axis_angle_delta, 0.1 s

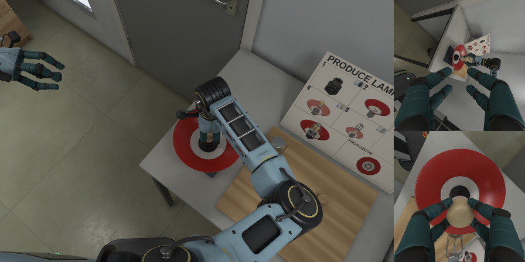R 466 -318 160, 0 1 -100, 100 -2 0, 25, tips 19 -19 131, 19 22 131, -19 22 131, -19 -19 131. L 559 80 335, -5 -86 -51, -1 -51 86, 26, tips 18 21 131, 19 -21 131, -19 -21 131, -19 21 131. Base. Camera 113 -276 981, 40 -1 -92, -3 -100 -1

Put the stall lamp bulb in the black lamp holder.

right position: 0.0 0.0 -0.6; gripper: 1.0; thumb: 0.0 1.0 -0.3; index: 0.1 -1.7 -0.6; middle: 0.1 -1.7 -0.6; ring: 0.1 1.5 -0.5
left position: 0.0 0.0 0.0; rotation: -0.94 0.33 -0.06 0.1; gripper: 2.5; thumb: 0.0 0.0 0.0; index: 0.0 0.1 0.0; middle: 0.0 0.0 0.0; ring: 0.0 0.0 0.0
base: 0.0 0.0 0.0
